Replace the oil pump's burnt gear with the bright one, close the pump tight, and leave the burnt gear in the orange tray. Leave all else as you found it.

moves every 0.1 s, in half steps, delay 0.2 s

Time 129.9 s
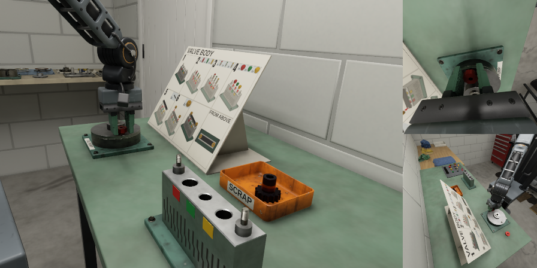C519 R452562422500600500404500471028e420463361

R493500503501620498500
R494500506501620498500
R496500507498618499500
R497500505500600500500
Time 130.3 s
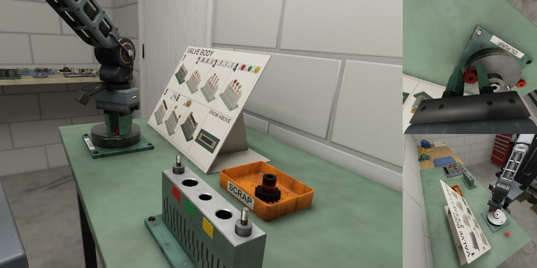C519 R450562422500600500418499557028e420463361

R499500504500576500510
R501500503500544500506
R502500501500518500500
R500500500
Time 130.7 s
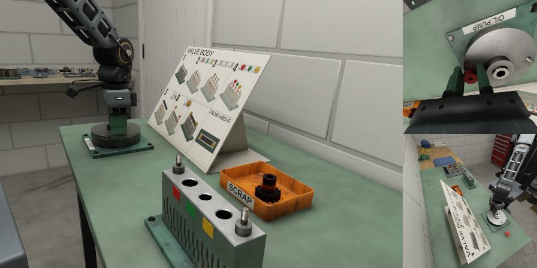C519 R449562423499600500470500595028e420463361

R500500500500496500500
R499500497500472500500
R502500497500442500500
R503500495500412500500
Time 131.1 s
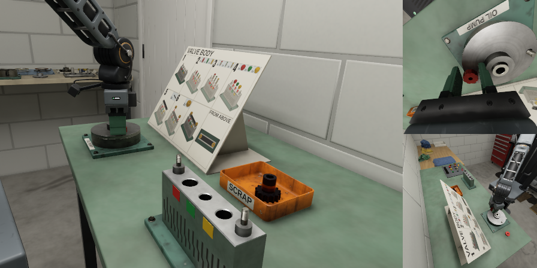C519 R450562423499600500470500595034e420463361

R506500494500390500500
R506500494500382500500
R508500496500380500500
R508500498500378500500
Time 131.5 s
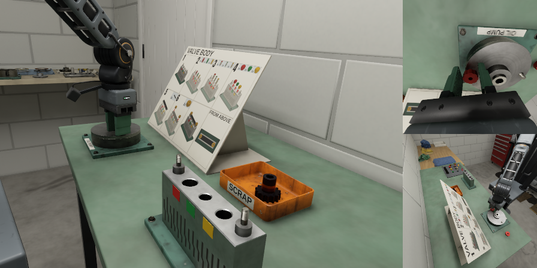C519 R450562422500600500416500555034e420463361

R507500500500378500500
R508500503499380502500
R508500503500380500500
R507500504500380500500
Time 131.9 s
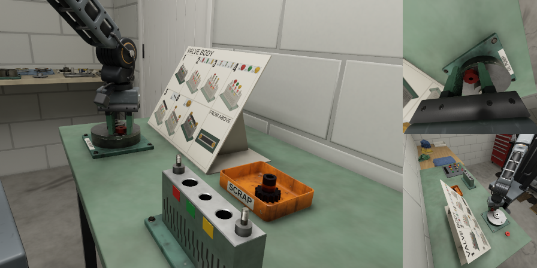C519 R452562422500600500405500469034e421463361

R504498505500378500500
R503500507500378500500
R502500508500380500500
R501500510500380500500
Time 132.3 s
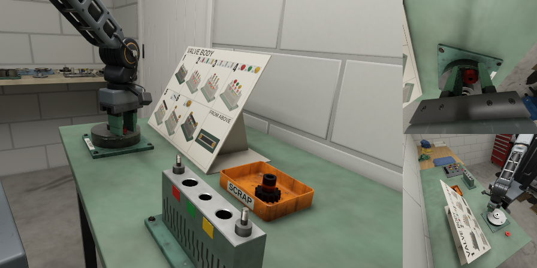C519 R453562423499600500465500406034e421464362

R499500509500382500500
R497500505500400500500
R498500503500424500489
R499500502500456500500
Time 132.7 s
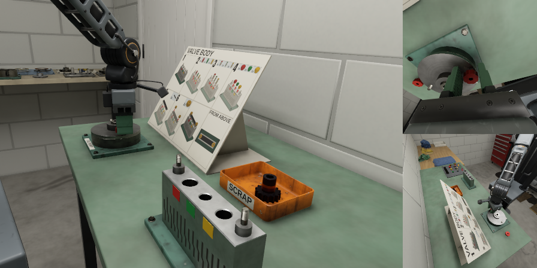C519 R453562425500600500549500413034e421464363

R499500502500482500500
hold
R501498498500506500500
R501498498500530500500
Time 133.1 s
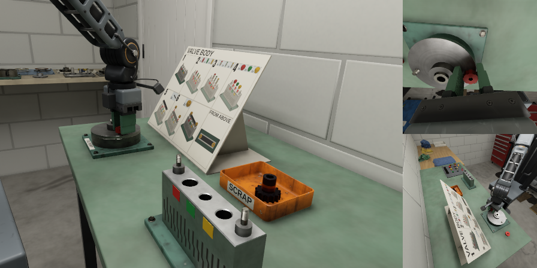C519 R453562425500600500571500430028e421464363

R502498497500558500493
R502500494500588500500
R503500492500610500504
R501500491500618500500
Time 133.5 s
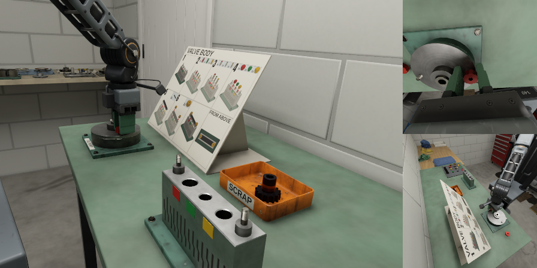C519 R453562425500600500547500412028e421464363

R498498492500620500500
R497498493501620498500
R496498492501622498500
R494500494500622500500
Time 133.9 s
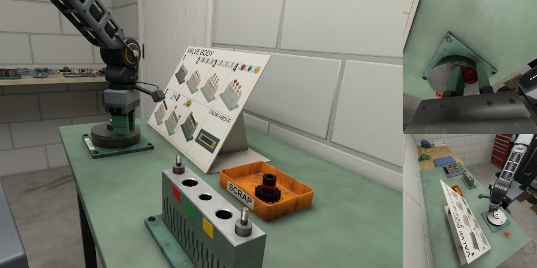C519 R453562423499600500463500407028e421464362

R493500496500620500500
R492500497500620500500
R493500500500622500500
R492500502500622500500
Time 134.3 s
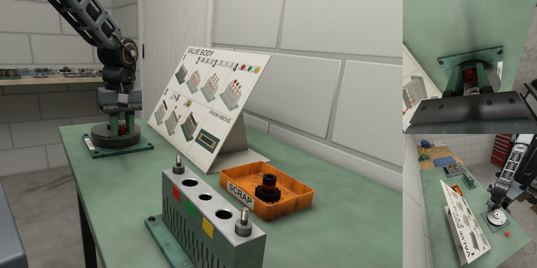C519 R452562422500600500404500471028e420463361

R493500503500620500500
R494500506501620498500
R496500507499618497500
R497500505500600500500
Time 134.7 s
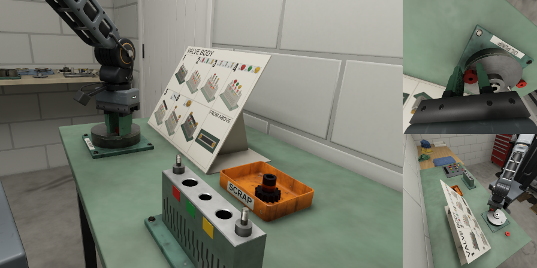C519 R450562422499600500418499557028e420463361

R498498506500576500510
R501498503500544500506
R502498501500518500500
hold
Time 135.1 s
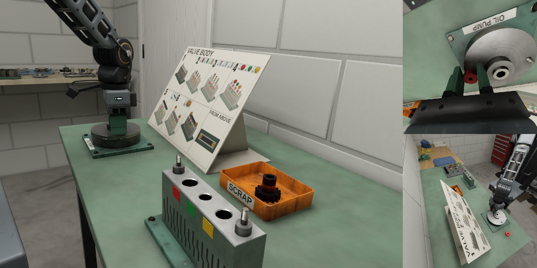C519 R449562423500600500470500595028e420463361

R500500500
hold
hold
hold
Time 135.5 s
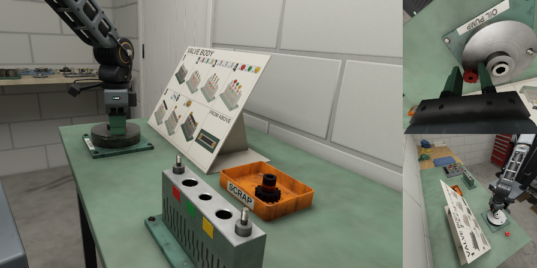C519 R449562423500600500474500597034e420463361

R499500497500472500500
R501500496500440500500
R504500493500410500500
R506500494499390502500
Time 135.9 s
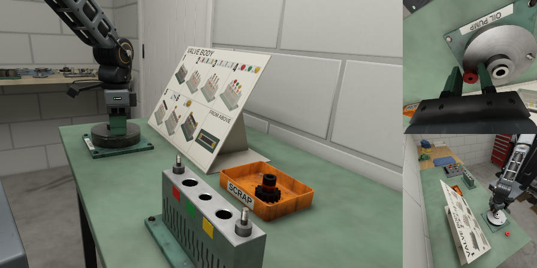C519 R449562423500600500454500589034e420463361

R508500496499382502500
R508500496500380500500
R508500498500378500500
R507500500500378500500
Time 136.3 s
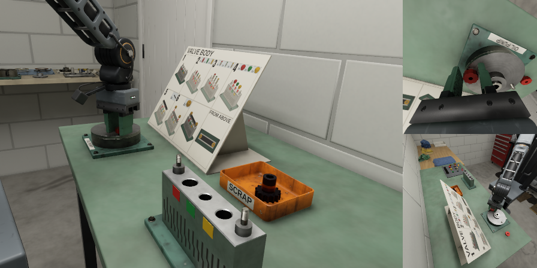C519 R451562422500600500403500525034e420463361

R508500503499380502500
R508500503499380502500
R507500504500380500500
R506500506500378500500
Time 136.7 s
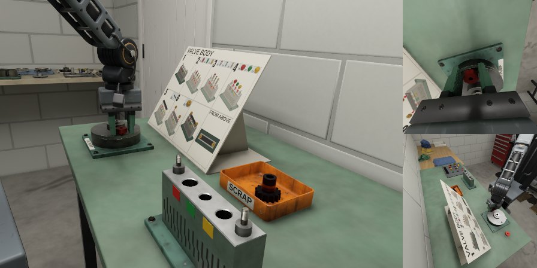C519 R453562422499600500420499440034e421463361

R503500507500378500500
R502500508500380500500
R499500509500380500500
R499500509499382502500
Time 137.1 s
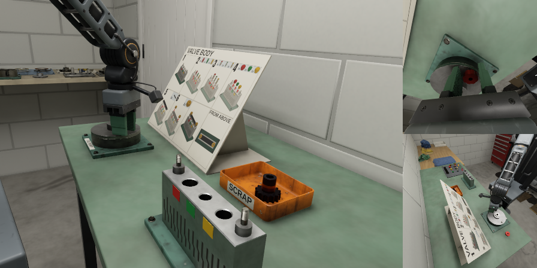C519 R453562424500600500497500400034e421464362

R498500506499400502500
R498500503502424501489
R497498501502456501500
R499498502500482500500
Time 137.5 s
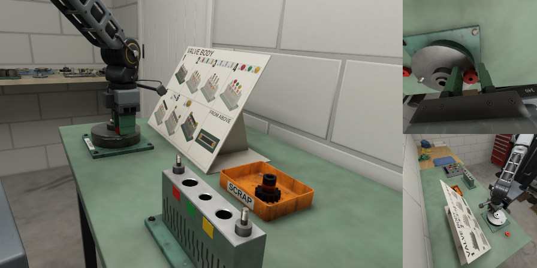C519 R453562425500600500565500424034e421464363

hold
R500500500500504500500
R501500498500530500500
R502500497500560500500
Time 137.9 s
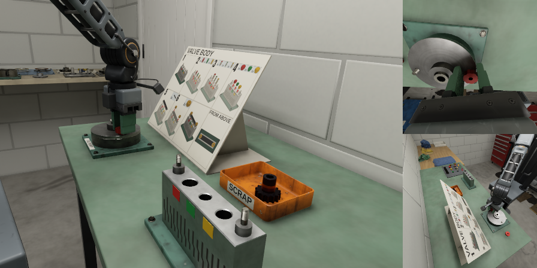C519 R453562425500600500570500429028e421464363

R502500494500588500493
R503500492500608500504
R501500491500618500500
R498500492501622498500
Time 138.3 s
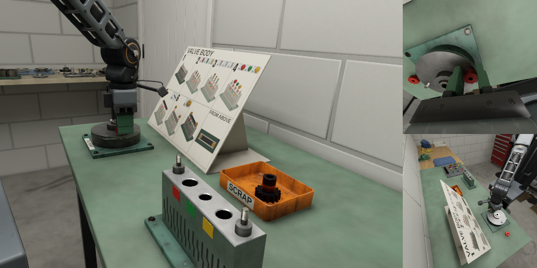C519 R453562424499600500518500402028e422464363

R497500493499622497500
R496500492500620500500
R494500494500620500500
R493500496500620500500
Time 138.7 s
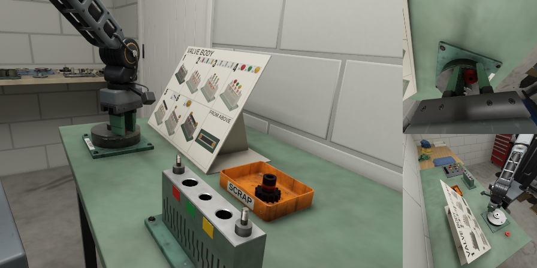C519 R453562422500600500434500425028e421463361

R492500497501622498500
R493500500501622498500
R492500502500620500500
R492500504500620500500
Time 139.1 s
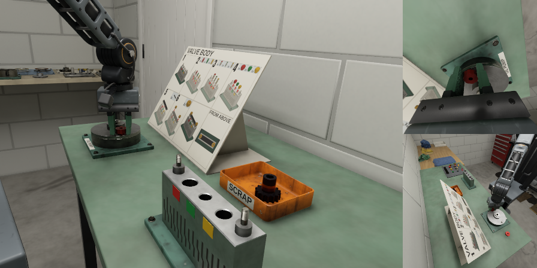C519 R451562422500600500400500505028e420463361

R494500506498620499500
R496500507498618499500
R498500506501600498500
R498500506501576498510
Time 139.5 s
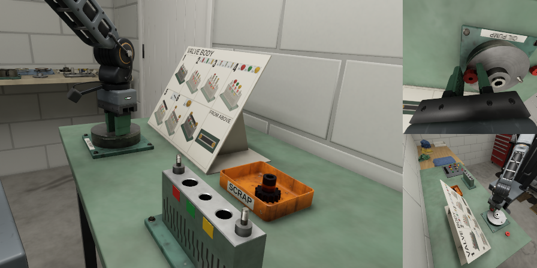C519 R450562423499600500440500580028e420463361

R501500503500544500506
R502500501500518500500
hold
R502500501500496500500
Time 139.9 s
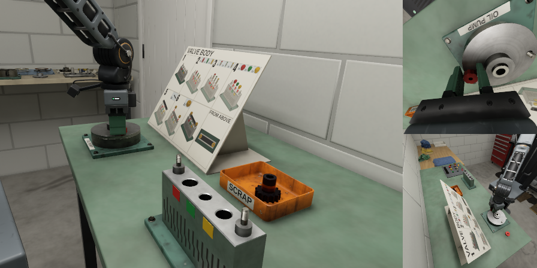C519 R449562423499600500474500596028e420463361

R501500498500472500500
R501500496500442500500
R504500493500412500500
R506500494500390500500
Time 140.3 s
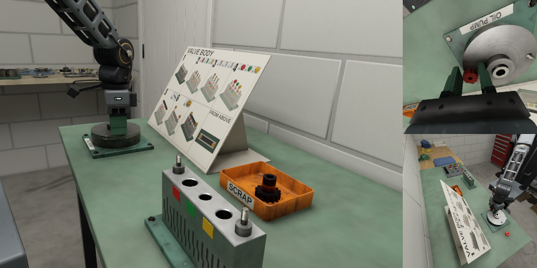C519 R450562423500600500454500589034e420463361

R506500494500380500500
R507500497500380500500
R508500498500380500500
R507500500499378502500
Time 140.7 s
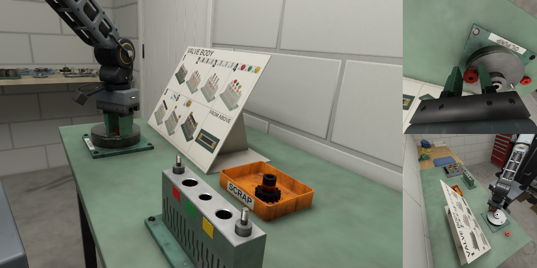C519 R451562422500600501403500525034e420463361

R506500502497378501500
R508500503500380500500
R507500504500380500500
R506500506500380500500
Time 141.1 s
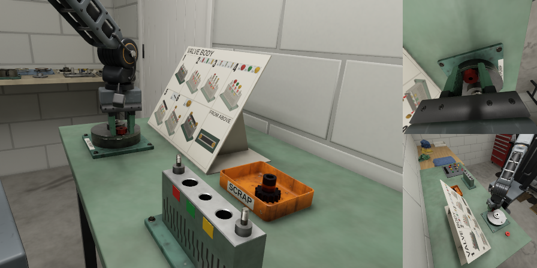C519 R452562422500600500420500439034e421463361

R503500509500378500500
R502500508500378500500
R500500507500380500500
R498500506499384502500
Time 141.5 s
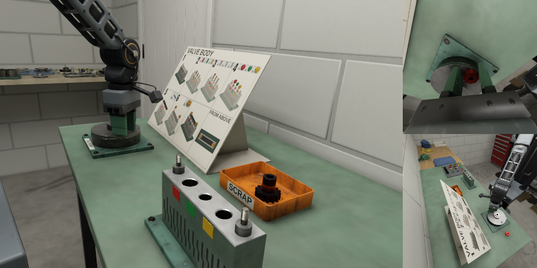C519 R453562424500600500498500400034e421464362

R498500506499400502500
R497500505500424500484
R498500503502456501500
R500500500502482501500
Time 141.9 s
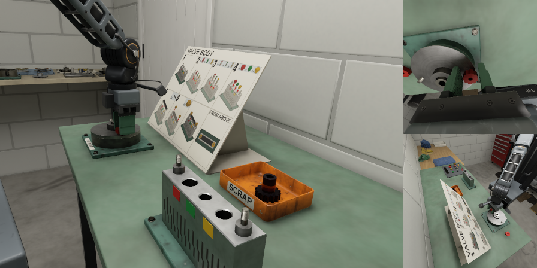C519 R453562425500600500565500424034e421465363

R501500498500496500500
hold
hold
R502500497500536500500
